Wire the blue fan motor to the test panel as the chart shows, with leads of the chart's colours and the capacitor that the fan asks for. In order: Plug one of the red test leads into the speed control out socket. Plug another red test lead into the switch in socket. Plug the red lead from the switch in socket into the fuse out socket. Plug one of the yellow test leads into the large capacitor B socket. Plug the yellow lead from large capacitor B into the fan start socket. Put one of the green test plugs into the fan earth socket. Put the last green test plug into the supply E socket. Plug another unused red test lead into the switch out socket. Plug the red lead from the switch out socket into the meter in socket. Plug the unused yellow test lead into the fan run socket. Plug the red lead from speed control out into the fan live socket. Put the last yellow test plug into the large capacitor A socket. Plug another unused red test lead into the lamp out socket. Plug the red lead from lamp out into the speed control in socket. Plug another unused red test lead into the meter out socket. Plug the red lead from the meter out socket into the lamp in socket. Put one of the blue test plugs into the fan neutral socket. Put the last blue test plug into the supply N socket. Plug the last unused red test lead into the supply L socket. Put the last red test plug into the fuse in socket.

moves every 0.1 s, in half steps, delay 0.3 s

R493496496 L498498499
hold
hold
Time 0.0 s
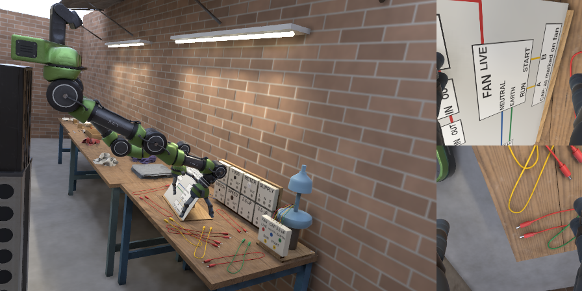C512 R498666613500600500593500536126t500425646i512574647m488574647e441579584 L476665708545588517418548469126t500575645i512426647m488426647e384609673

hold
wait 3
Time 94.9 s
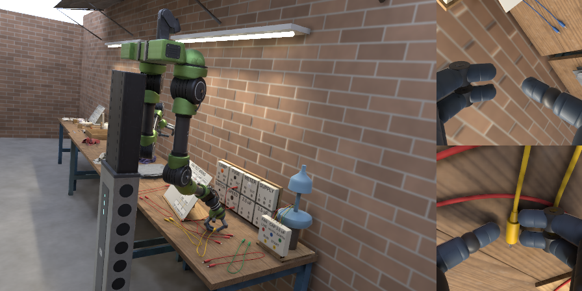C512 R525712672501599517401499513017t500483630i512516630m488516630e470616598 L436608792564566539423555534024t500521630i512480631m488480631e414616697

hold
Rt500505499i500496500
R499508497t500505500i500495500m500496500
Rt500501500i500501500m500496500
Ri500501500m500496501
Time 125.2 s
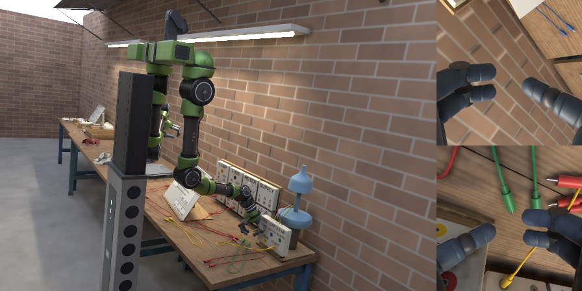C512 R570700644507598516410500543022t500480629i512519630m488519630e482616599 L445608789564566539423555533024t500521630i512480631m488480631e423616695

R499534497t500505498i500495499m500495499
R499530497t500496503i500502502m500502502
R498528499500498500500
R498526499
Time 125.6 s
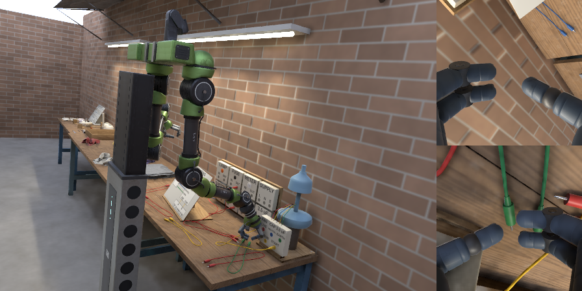C512 R571707643505598517405500530012t500486627i512515629m488515629e483616599 L445608789564566539423555534024t500521630i512480631m488480631e423616695

R498524499
hold
hold
R498508496
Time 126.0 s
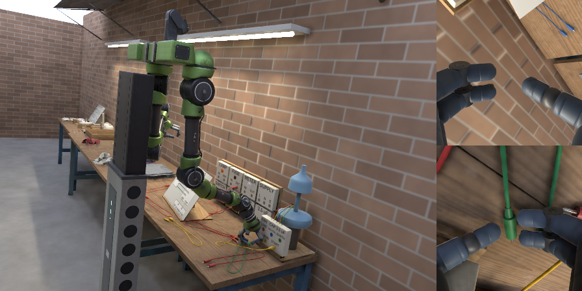C512 R570712643505598517404500529017t500483629i512516630m488517630e485616601 L445608789564566539423555533024t500521630i512480631m488480631e423616695

hold
hold
Rm500501502
hold
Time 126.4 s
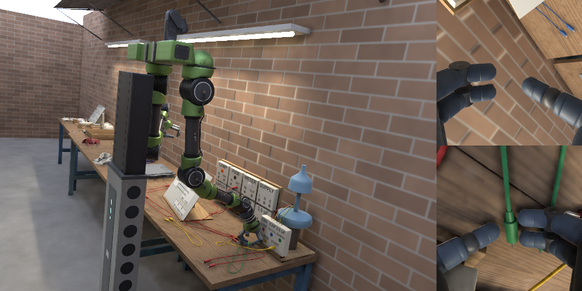C512 R571712643505598517404499529017t500482629i512516631m488516630e486616601 L445608789564566539423555533024t500521630i512480631m488480631e423616695

Rt500504500i500495500m500497501
hold
Rt500505500i500495500m500496501
Rt500505501i500495500
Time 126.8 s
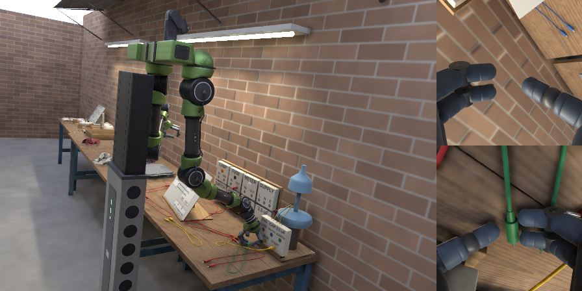C512 R571712643504598517404499529017t500482629i512517631m488517630e486616601 L445608789564566539423555533024t500521630i512480631m488480631e423616695

Ri500495500m500496501
Rt500499500i500500499
Rt500504497i500497498m500498499
Rt500504497
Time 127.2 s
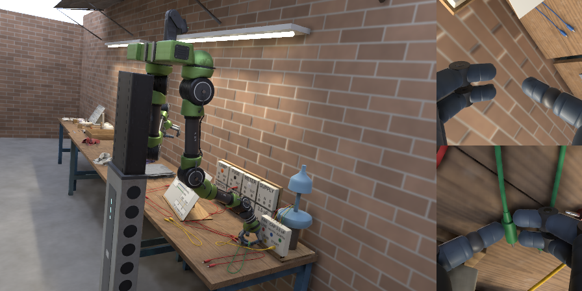C512 R571712643504598517404499529008t500488630i512511631m488515630e486616601 L445608789564566539423555533024t500521630i512480631m488480631e423616695

Rm500498499
hold
Rt500503498i500496498m500497500
Rt500504498i500495498
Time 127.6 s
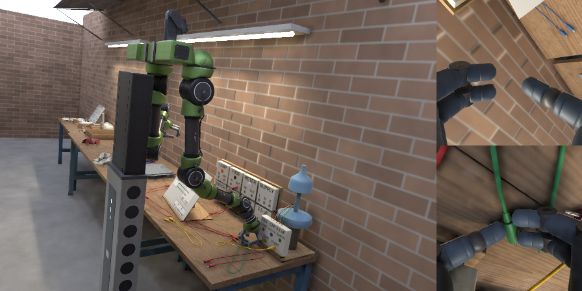C512 R571712643504598517404499529007t500489629i512511631m488515629e486616601 L445608789564566539423555533024t500521630i512480631m488480631e423616695

Rm500496499
Rt500504498
Rt500504498i500494497
Rt500502499i500496498m500497500
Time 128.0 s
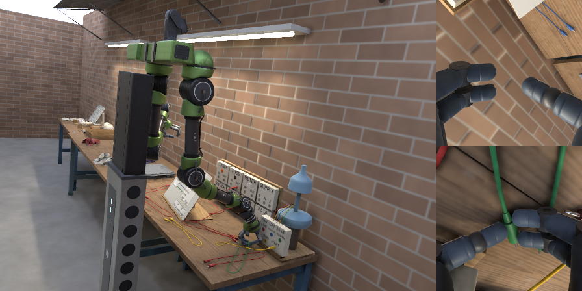C512 R571712643504598517404499529005t500490628i512511631m488515629e486616601 L445608789564566539423555533024t500521630i512480631m488480631e423616695

Rt500495501i500502499m500501501
Rt500490502i500507500m500505502
Rt500489502i500509500m500506502
Rt500491501
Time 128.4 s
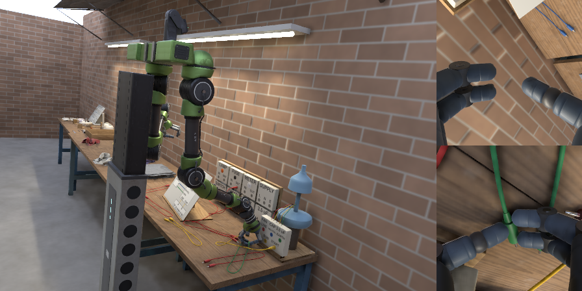C512 R571712643504598517404499529005t500490628i512511631m488514629e486616601 L445608789564566539423555533024t500521630i512480631m488480631e423616695

Rt500496500i500505500m500505502
Ri500504500
hold
Rm500505503
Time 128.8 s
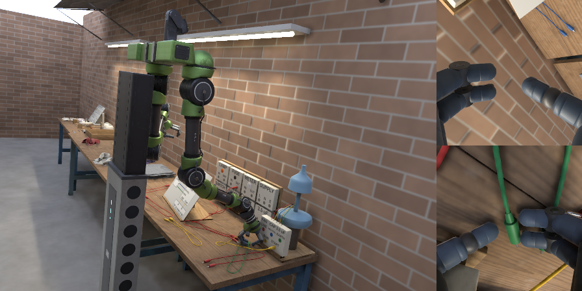C512 R571712643504598517404499529022t500479630i512519631m488518629e486616601 L445608789564566539423555534024t500521630i512480631m488480631e423616695

hold
Ri500499500
hold
Rm500506504
Ri500499500
R494500499
R495482497m500506504
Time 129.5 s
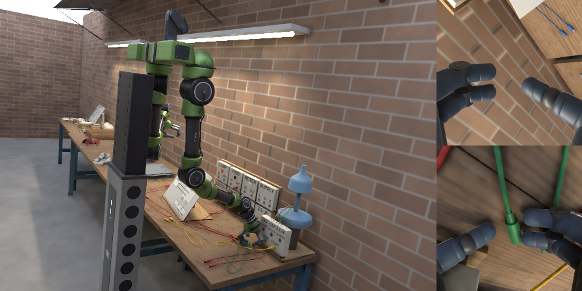C512 R571712643504598517404499529024t500479629i512521630m488518630e486616601 L445608789564566539423555534024t500521630i512480631m488480631e423616695

R495462497
R497446498498500496500m500503501
R497440498m500497498
R494442499m500496497
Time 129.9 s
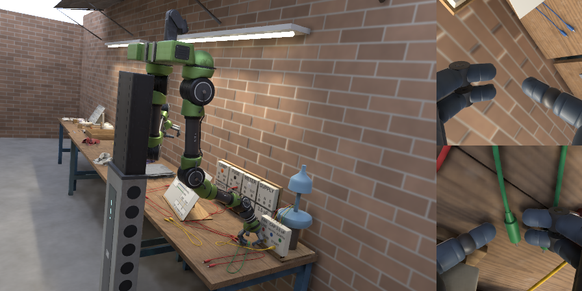C512 R571710643504598517404499529026t500479629i512520630m488524633e484616600 L445608789564566539423555533024t500521630i512480631m488480631e423616695

R497448498
R498466499
hold
R500494500
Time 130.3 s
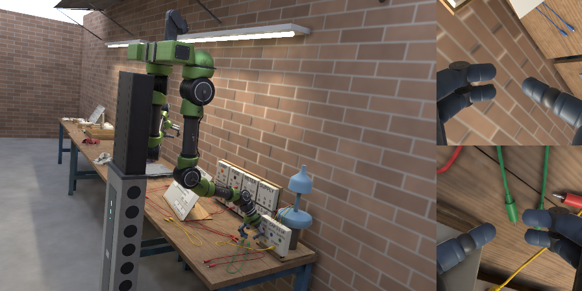C512 R570701643506599516404501529025t500479629i512520630m488521631e480616598 L445608789564566539423555534024t500521630i512480631m488480631e423616695

R498498499
hold
hold
hold
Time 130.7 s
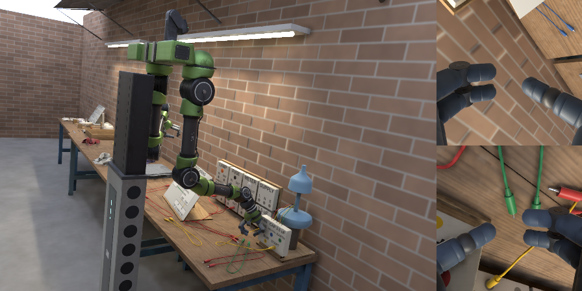C512 R570699643506599516404501529025t500479629i512520630m488521631e480616597 L445608789564566539423555533024t500521630i512480631m488480631e423616695

hold
R498514499502512504500
R499530502504522509500
R498540503506532513500
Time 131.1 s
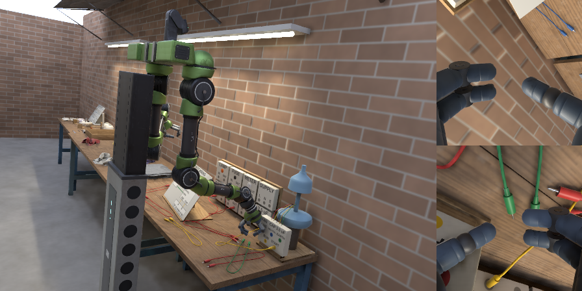C512 R570699643506599516404501529025t500479629i512520630m488521631e480616597 L445608789564566539423555534024t500521630i512480631m488480631e423616695

R498542503506532513500
R497540501505524510500
R498536499
R499530497
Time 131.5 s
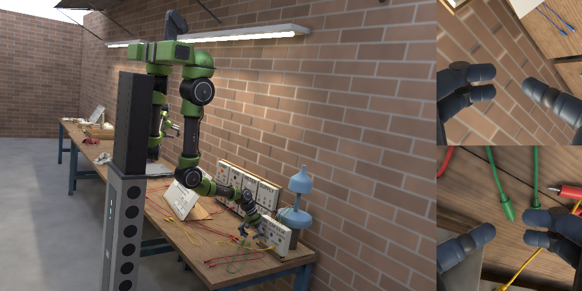C512 R570704644502598518410494543025t500479629i512520630m488521631e484616600 L445608789564566539423555533024t500521630i512480631m488480631e423616695

R499526497
R497526498
R498522499
R498516499
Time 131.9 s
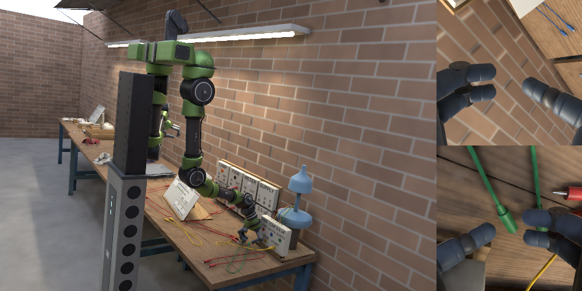C512 R570710643501598519412491548025t500479629i512520630m488521631e487616602 L445608789564566539423555534024t500521630i512480631m488480631e423616695

hold
hold
hold
Rt500499501
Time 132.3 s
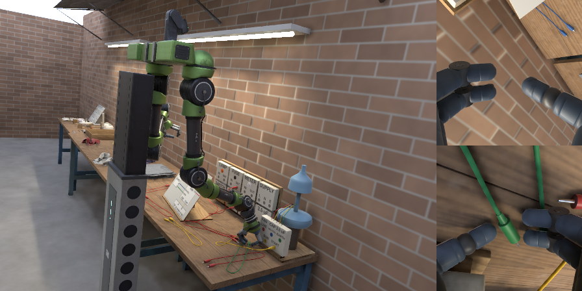C512 R570712643501598519412491548024t500479629i512520630m488520631e488616602 L445608789564566539423555534024t500521630i512480631m488480631e423616695

Rm500499500
Rt500504501i500495500m500495500
hold
Rt500504501m500495500
Rt500504501i500495500m500495500
Rt500504501i500495500m500495500
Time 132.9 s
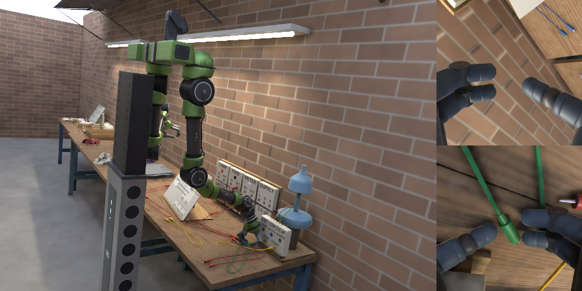C512 R570712644501598519412492548017t500482629i512517630m488517631e488616602 L445608789564566539423555533024t500521630i512480631m488480631e423616695

Rt500504501m500495500
Rt500499501i500495500m500501500
Ri500495500
Rt500501500i500501500m500499499
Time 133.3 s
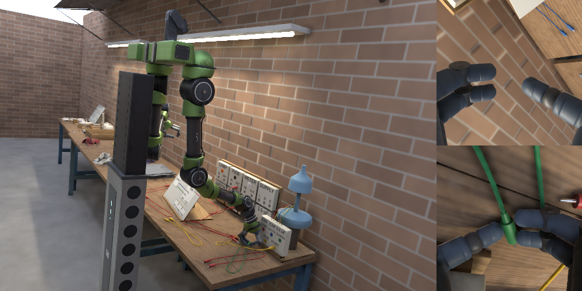C512 R570712644501598519412492547009t500487629i512512630m488513631e488616602 L445608789564566539423555534024t500521630i512480631m488480631e423616695

Rt500504498i500498498m500496498
Rt500505497m500495498
Ri500497498
Rt500504498
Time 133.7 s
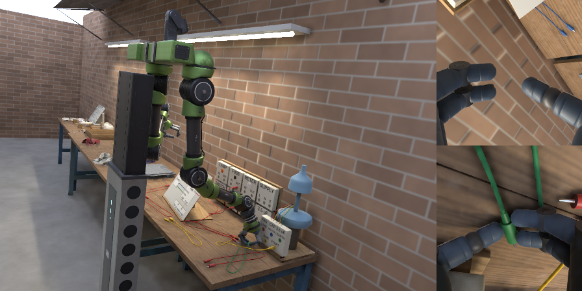C512 R570712644501598519412491547008t500487629i512511630m488513630e488616602 L445608789564566539423555533024t500521630i512480631m488480631e423616695

hold
hold
Rt500504498i500496498m500496498
hold
